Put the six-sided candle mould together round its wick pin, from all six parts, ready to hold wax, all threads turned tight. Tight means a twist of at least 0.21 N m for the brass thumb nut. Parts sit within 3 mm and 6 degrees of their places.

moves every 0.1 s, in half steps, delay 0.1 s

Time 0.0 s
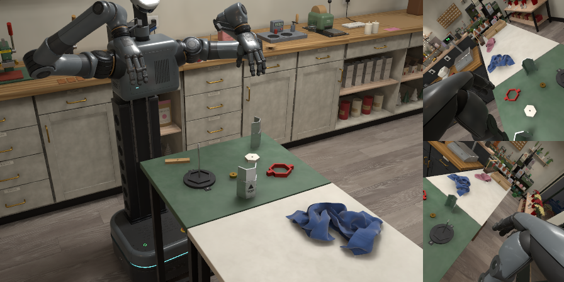C528 R431631623501600500553500415096t517487622i529606624m506607625r482607621e340627642 L532643675500600499447501585096t517513622i529394623m506393625r482393621e544650765

hold
B504500506
B513500521
B523501539
R510504493 L510504496 B529501549
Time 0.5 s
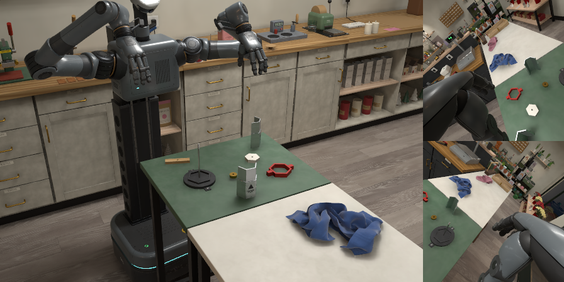C528 R436631621501600500556499417096t517487622i529606624m506607625r482607621e343627639 L535642677501600499444501583096t517513622i529394623m506393625r482393621e545650766

L513506497 B526501543
B516501525
hold
L480490507
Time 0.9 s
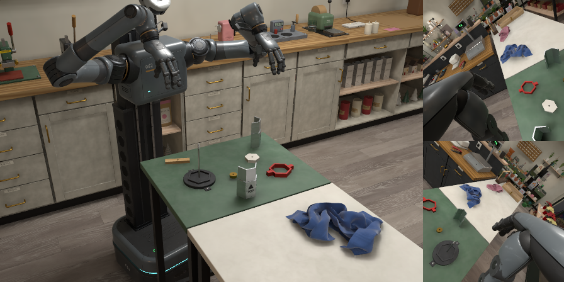C528 R459632615500600501565501424096t517487622i529606623m506607625r482607621e364627622 L551644682499600500435500576096t517513622i529394623m506393625r482393621e547650774

hold
hold
hold
hold
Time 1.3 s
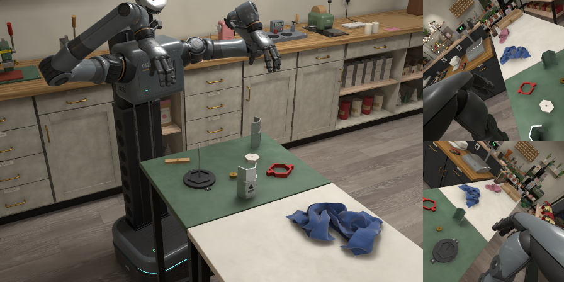C528 R454631616501600500564500423096t517487622i529606623m506607625r482607621e362627623 L547642682501600499436501577096t517513622i529394623m506393625r482393621e547650773

hold
hold
hold
hold
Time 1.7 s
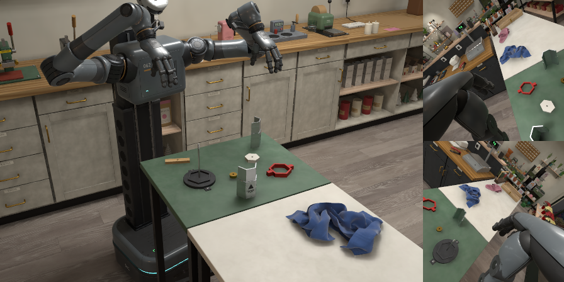C528 R455631616501600500564500423096t517487622i529606623m506607625r482607621e363627623 L548643682500600499436501576096t517513622i529394623m506393625r482393621e548650773

R503498498 L503498498
R503484500e500484500 L503486500e500484500
R500466503e500466500 L501468502e500468500
R497452502e502456499 L497452502e500456500
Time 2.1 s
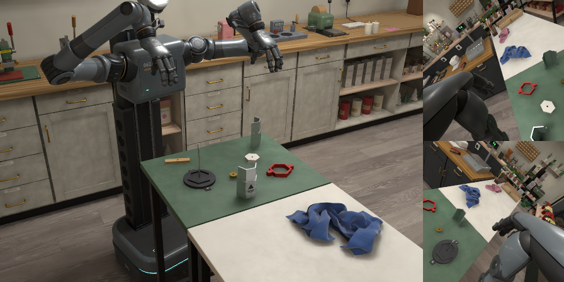C528 R456629616501600500564500423096t517487622i529606623m506607625r482607621e363626623 L548640682500600499435501576096t517513622i529394623m506393625r482393621e548648773

R498446501e504454499 L497446502e502450496
R500454500e504460499 L500452500e500456497
R502464499e502466499 L502464499e500464497
R502464499e500464500 L502466499e500464500
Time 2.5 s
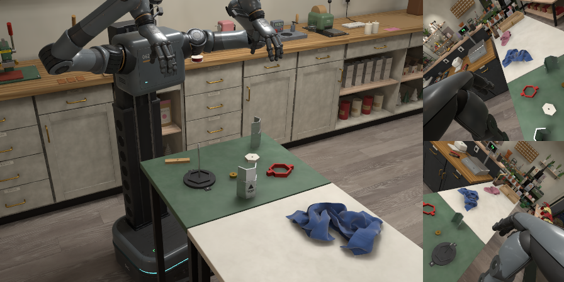C528 R455619616501600500564500423096t517487622i529606623m506607625r482607621e364617623 L548630682500600499435501576096t517513622i529394623m506393625r482393621e548639772

R500466500e500464500 L500466500e500464500
R498470501e496464501 L498468501e500466503
R498482501e492470503 L498480501e499474506
hold
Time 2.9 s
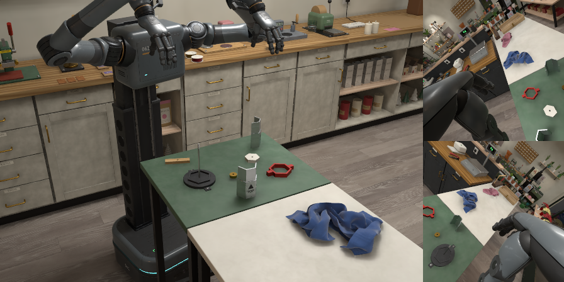C528 R455612616501600500564500423096t517487622i529606623m506607625r482607621e363609623 L548623682500600499436501576096t517513622i529394623m506393625r482393621e548631773

hold
hold
hold
hold
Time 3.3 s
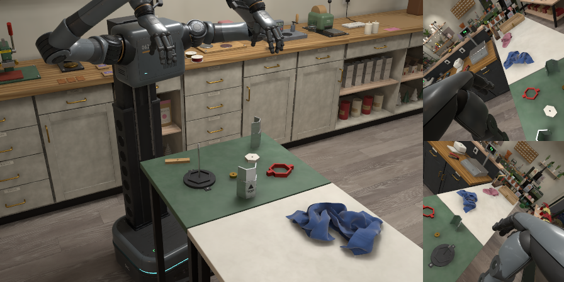C528 R455612616501600500564500423096t517487622i529606623m506607625r482607621e363607623 L548623682500600499435501576096t517513622i529394623m506393625r482393621e547630773

hold
R507500502503500498500
R518506504508500494500
R529512506513500490500
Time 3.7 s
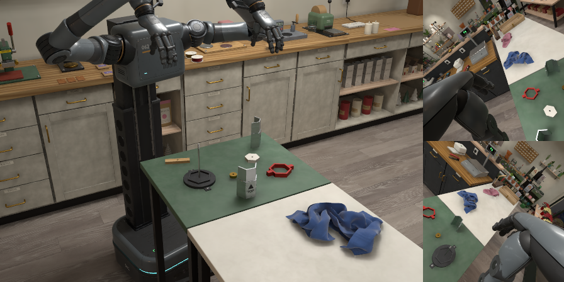C528 R456612617502600502564500423096t517487622i529606623m506607625r482607621e363607623 L548623682500600499435501576096t517513622i529394623m506393625r482393621e547630773

R539516509518500487500
R551520515524502482500
R562522519532504479500
R568524522539504476500
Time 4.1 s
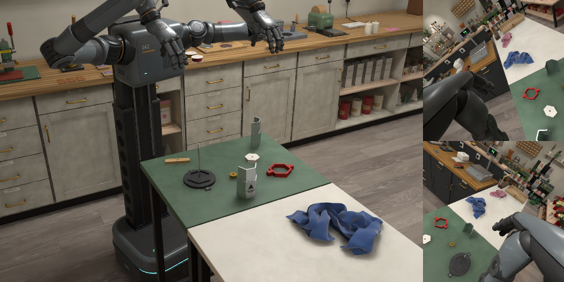C528 R466615620513598517564505423096t517487622i529606623m506607625r482607621e367611620 L548623682500600499435501576096t517513622i529394623m506393625r482393621e547630773

R576526526545506474500 L500500500
R584526530553510471500
R588524532561514472500
R591522532571518472500e540556487
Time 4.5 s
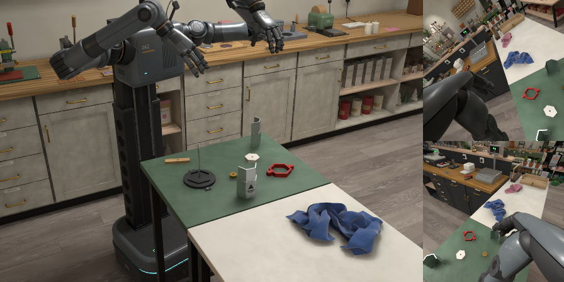C528 R484620627533581549562521424096t517487622i529606623m506607625r482607621e374619616 L548623682500600499435501576096t517513622i529394623m506393625r482393621e547630773

R594520532580522473500
R595518527588526474500
R596518518598528477500
R595522507606532481500
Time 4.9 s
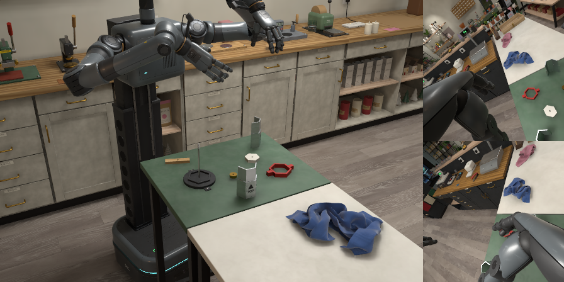C528 R506623633555532577557554437096t517487622i529606623m506607625r482607621e384633614 L548623682500600499435501576096t517513622i529394623m506393625r482393621e547629773

R592528494616536486500
R590534480624538490500
R583534471628540492500e540592537
R571522468626540489500e537578540
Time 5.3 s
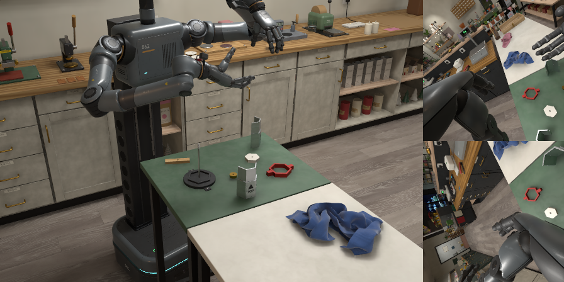C528 R526627630574462556553584487096t517487622i529606623m506607625r482607621e395654618 L548623682500600499435501576096t517513622i529394623m506393625r482393621e547629773

R554500465619538486500e534564539
R537482465614534483500e533550535
R520470463611530478500
R508470464609526472500
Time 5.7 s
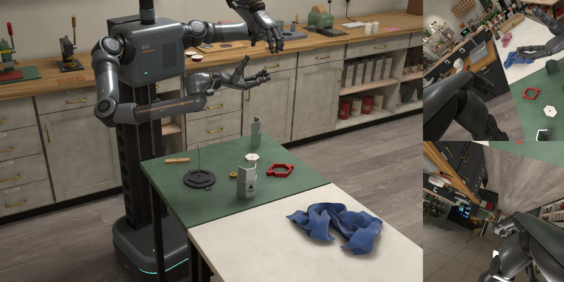C528 R537626620573433486566564541096t517487622i529606623m506607625r482607621e403669627 L548623682500600499435501576096t517513622i529394623m506393625r482393621e547629773

R498474464609524469500e531530532
R488480467608522465500e530524530
R479482471605520460500e530518527
R472484479602518457500e533514525
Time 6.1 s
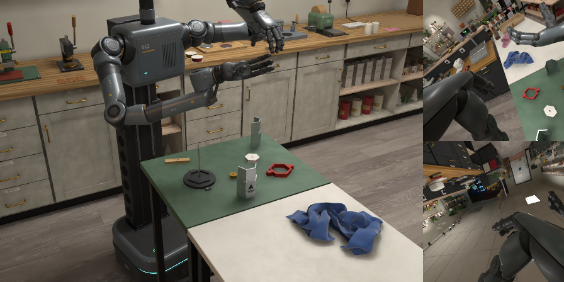C528 R535622610551455427583503556096t517487622i529606623m506607625r482607621e410675633 L548623682500600499435501576096t517513622i529394623m506393625r482393621e547629773

R473488487595518460500e537506520
R488494501583518474500e547490513
R514502519562514499500e557470503
R537510540536506528500e560454493
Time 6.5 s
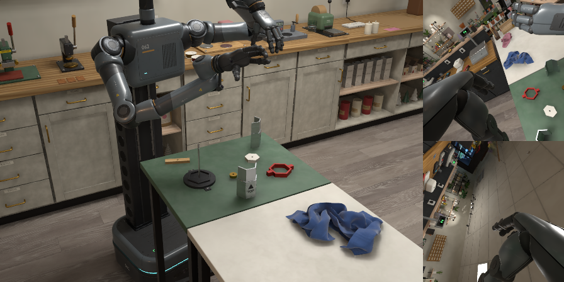C528 R531622607533503406584453528096t517487622i529606623m506607625r482607621e418676637 L548623682500600499435501576096t517513622i529394623m506393625r482393621e547630773

R549516559514494549500e557444490
R547522567503486558500e553442491
R540532567502482560500e545444494
R533548558508480558500e539448496
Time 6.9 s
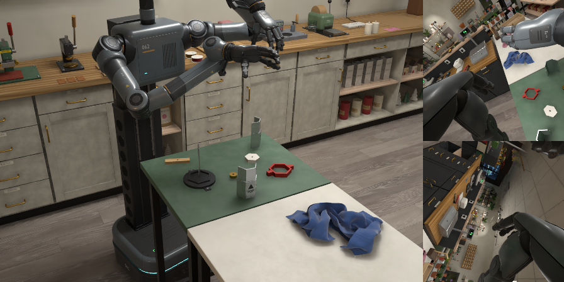C528 R541628620532524408594482528096t517487622i529606623m506607625r482607621e430665636 L548623682500600499435501576096t517513622i529394623m506393625r482393621e547630773

R525564541521482552500e530460500
R517582520539488543500e521474502
R512592506555496534500e514484502
R504596499565504527500e508496504
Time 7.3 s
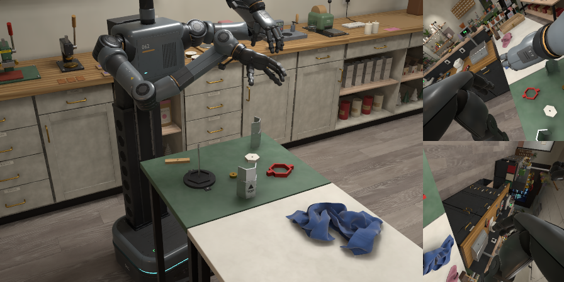C528 R546644628528553420592509538096t517487622i529606623m506607625r482607621e437657636 L548623682500600499435501576096t517513622i529394623m506393625r482393621e547629773

R498590504569510523500e505498504
R494582512569512523500e505498504
R492568519567512520500e504498502
R489558526563512518500e501502502
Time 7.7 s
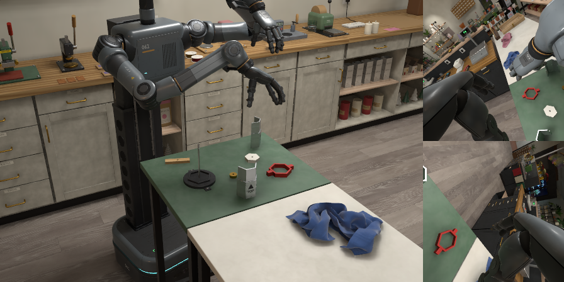C528 R545664631510589456593507536096t517487622i529606623m506607625r482607621e438656637 L548623682500600499435501576096t517513622i529394623m506393625r482393621e547630773

R489548528558510517500e501502502
R489536528555508517500e502500503
R489526528549508516500e502500503
R489518528545508514500e501500502
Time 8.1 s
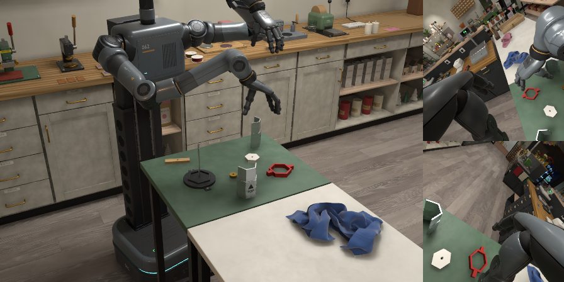C528 R542674638496600497595505531096t517487622i529606623m506607625r482607621e439656637 L548623682500600499435501576096t517513622i529394623m506393625r482393621e547630773

R490512527540508513500e501500502
R491508524536506511500e503500500
R493504520530504510500e501500502
R495502516526504508500e501500502
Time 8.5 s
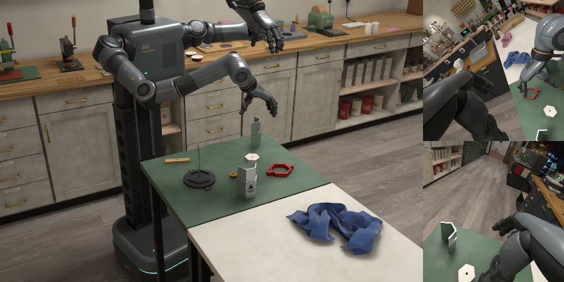C528 R540677645488596525596505527096t517487622i529606623m506607625r482607621e439656637 L548623682500600499435501576096t517513622i529394623m506393625r482393621e547630773

R496500515519502506500e501500502
R496500511514502505500
R498498507510502503500
hold
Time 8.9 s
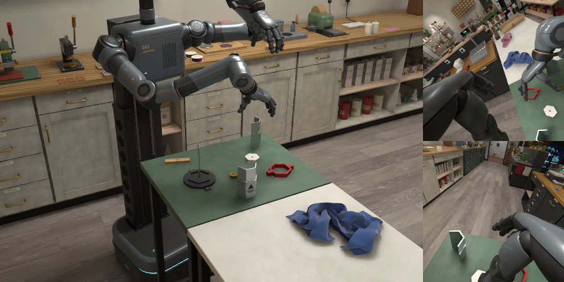C528 R539676648484591538596506526096t517487622i529606623m506607625r482607621e439656638 L548623682500600499435501576096t517513622i529394623m506393625r482393621e547630773

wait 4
Rm500493500r500499500
Rm500467495r502480501
Ri500499500m500445474r504448488
Rm500449458r505438458
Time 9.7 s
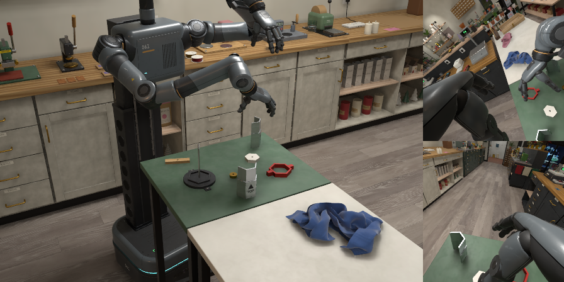C528 R539676649484591539596505526096t517487622i529606623m506595624r483602622e439656638 L548623682500600499435501576096t517513622i529394623m506393625r482393621e547630773

Rm500471461r503458448
Rr501485460
Rm500497492
Rm500499494r500500495
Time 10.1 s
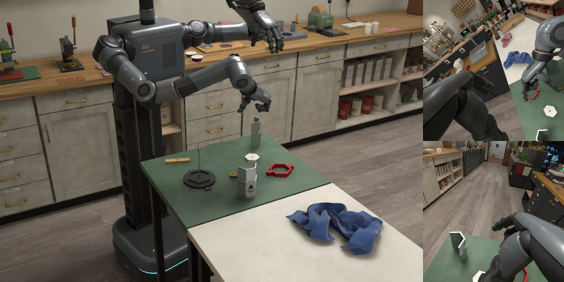C528 R539676649484591539596505526071t517487622i529605624m506544581r487540572e439656638 L548623682500600499435501576096t517513622i529394623m506393625r482393621e547630773

R500502500t500503501i499492502m500500496r500500498
R500516500t500508502i499487502e494498492
R498538501t500511502i499486501e487502490
R499572498t500511501i500496500e487516500
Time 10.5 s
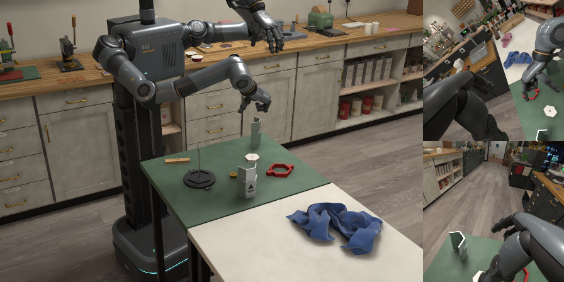C528 R539678649484591539596505526064t517490623i528598625m506544575r487540567e439656637 L548623682500600499435501576096t517513622i529394623m506393625r482393621e547630773

R500602500t500505500i500497500e491532512
R500620500t500503500
R500624500t500503500
R501620502t500509500i500492500m500500499r500500499
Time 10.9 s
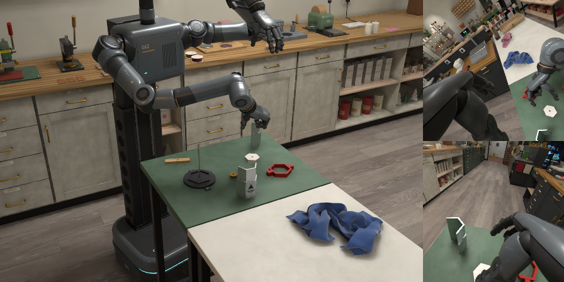C528 R539698648484591539596506526051t517500624i528591625m506544575r487540567e437662639 L548623682500600499435501576096t517513622i529394623m506393625r482393621e547630773

R500610500t500500499i500500499r500501500
R500584500t500505500i500495500r500500499
R500552500t499498500i500503500r500500501
R500524500t500499500i500502500m500500501
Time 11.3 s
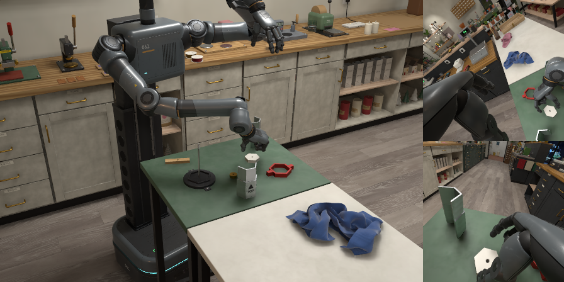C528 R539721649484590540596506526045t517504624i527587625m506544574r487541566e439666645 L548623682500600499435501576096t517513622i529394623m506393625r482393621e547630773

hold
hold
hold
hold
hold
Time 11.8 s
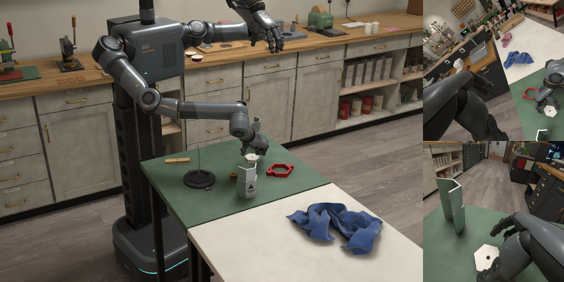C528 R539724649484591539596505526047t517503624i527589625m506544575r487540567e439667646 L548623682500600499435501576096t517513622i529394623m506393625r482393621e547630773

R499510498t500501500
R498522497t500504500i500495500m500500499r500500499
R498528497501502502500t500501500i500498500
R500526497t500502500i500497500
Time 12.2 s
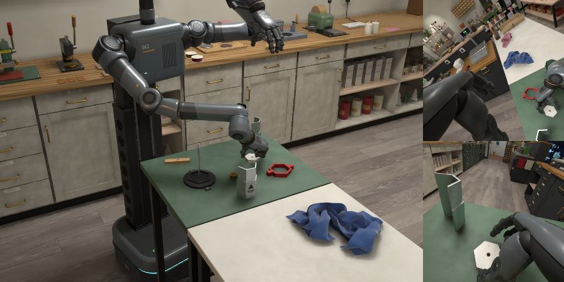C528 R538727648484591539596506526044t517505624i527587625m506544575r487540567e440667647 L548623682500600499435501576096t517513622i529394623m506393625r482393621e547630773

R502516499t500509500i499492500m500500498r500500498
R500504500t500501500i500498500m500500501r500500501
Ri500502500m500500501r500500501
Rt500499500i500498500
